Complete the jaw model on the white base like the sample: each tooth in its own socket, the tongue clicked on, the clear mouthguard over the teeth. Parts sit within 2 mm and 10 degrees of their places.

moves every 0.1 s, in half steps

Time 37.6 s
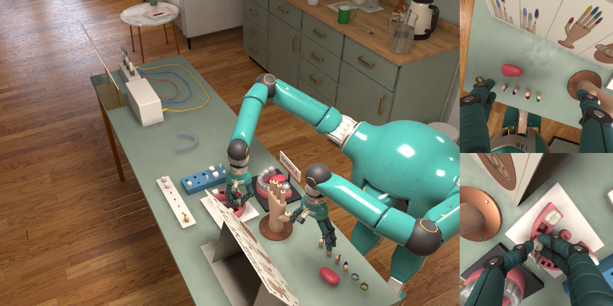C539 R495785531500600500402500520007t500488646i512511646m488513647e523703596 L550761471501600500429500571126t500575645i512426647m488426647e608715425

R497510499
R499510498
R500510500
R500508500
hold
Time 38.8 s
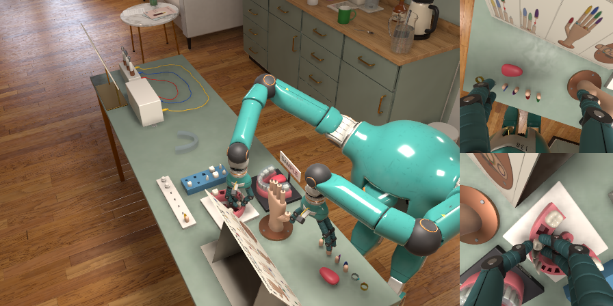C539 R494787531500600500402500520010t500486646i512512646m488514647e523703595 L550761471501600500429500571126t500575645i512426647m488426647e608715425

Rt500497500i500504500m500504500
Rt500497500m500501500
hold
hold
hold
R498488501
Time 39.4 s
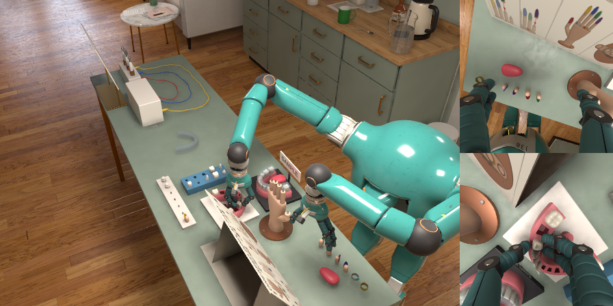C539 R494787531500600500402500520017t500482646i512516646m488517647e523703595 L550761471501600500429500571126t500575645i512426647m488426647e608715425

R499468503
R486460521t500503499i500499500m500498500
R463464554500498500500t500506498i500497499m500496499
R440476582t500503499i500499500m500499499
R430488596502496499500t500504499i500497500m500497499e509562556
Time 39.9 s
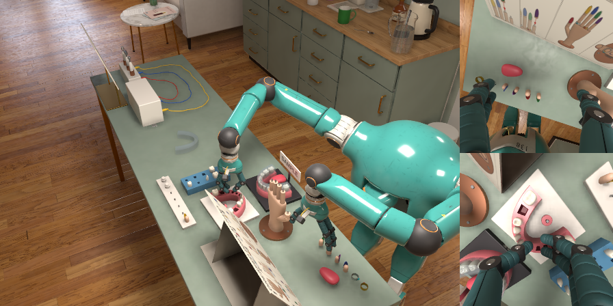C539 R487779541500600499402500519011t500486645i512514646m488514646e524712606 L550761471501600500429500571126t500575645i512426647m488426647e608715425

R425498601502496499500t500498501i500500501m500500501e512552544
R425500601t500498501m500500501e510540530
R429504598503498501500e510534524
R434506588501496502500e507520515
R447516571
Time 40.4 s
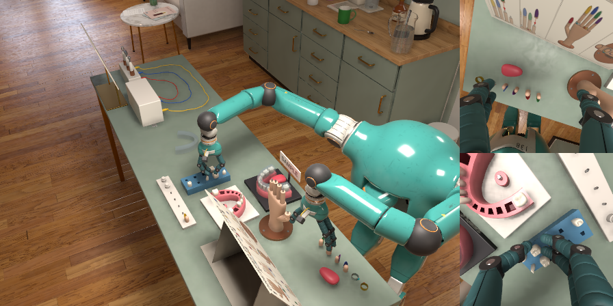C539 R467780570500600499401501516013t500485645i512514647m488514647e526723614 L550761471501600500429500571126t500575645i512426647m488426647e608715425

R460528553
R474530531
R490526514
R497516503
R500508500
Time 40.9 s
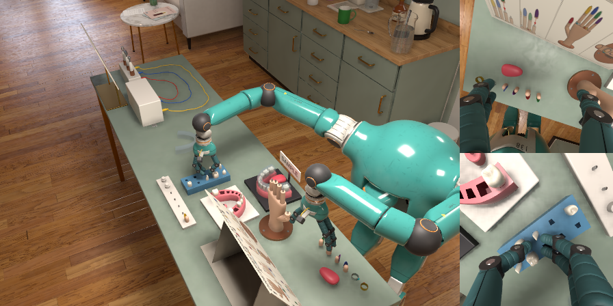C539 R463786576500600500401500516013t500485645i512514647m488514647e526724614 L550761471501600500429500571126t500575645i512426647m488426647e608715425

hold
hold
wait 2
R499514498
R501526497t500504500i500495500m500495500
R501526497t500505500
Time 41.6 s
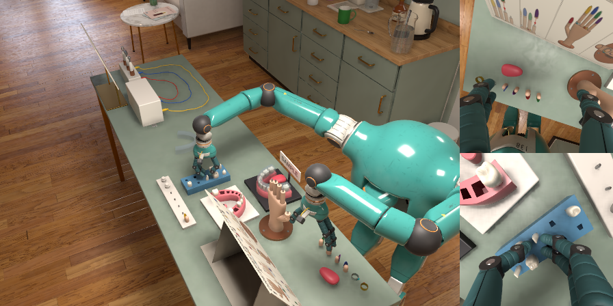C539 R463789575500600500401500516011t500485646i512514647m488514647e526724614 L550761471501600500429500571126t500575645i512426647m488426647e608715425

R500520500t500505500i500494500m500494500
Rt500505500i500494500m500494500
Rt500505500i500494500m500494500
Rt500502499i500498499m500498499
R500502500t500503498i500497498
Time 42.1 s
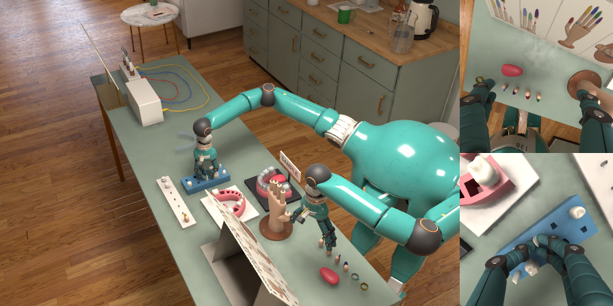C539 R463791575500600500401500516000t500490646i512508648m488505647e526724614 L550761471501600500429500571126t500575645i512426647m488426647e608715425

Rt500505497i500494497m500498498
Rt500506498m500497499
hold
hold
hold
R500484500
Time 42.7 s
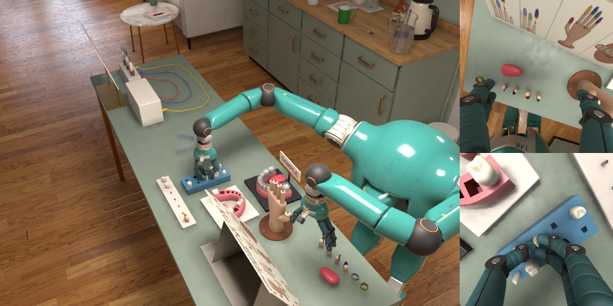C539 R463791575500600500401500516000t500491646i512508647m488503645e526724614 L550761471501600500429500571126t500575645i512426647m488426647e608715425

R502462499
R508438493500498500500
R518424484500494500500
R544438461502488499500
R570462438502484499500
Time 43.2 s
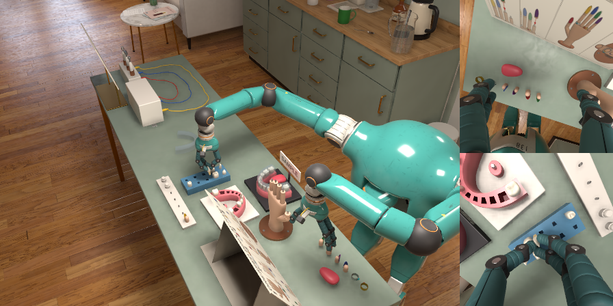C539 R467777571500600500401500512000t500492645i512509647m488503645e527725615 L550761471501600500429500571126t500575645i512426647m488426647e608715425

R584482427500482500500
R584494429499482498500e503496503
R574502436499482498500
R566504443499484498500
R551506454499488498500
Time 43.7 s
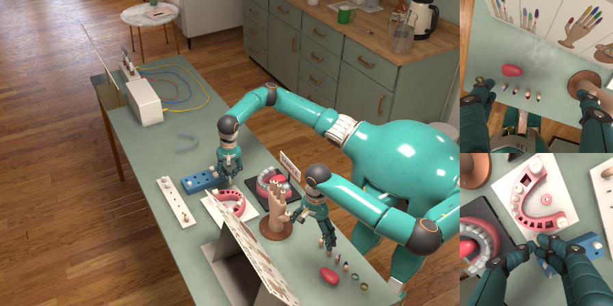C539 R488774553499600500400499496000t500492645i512509647m488503645e527724615 L550761471501600500429500571126t500575645i512426647m488426647e608715425

R539508464499492498500
R526510477499494498500
R515510489
R507506496
hold
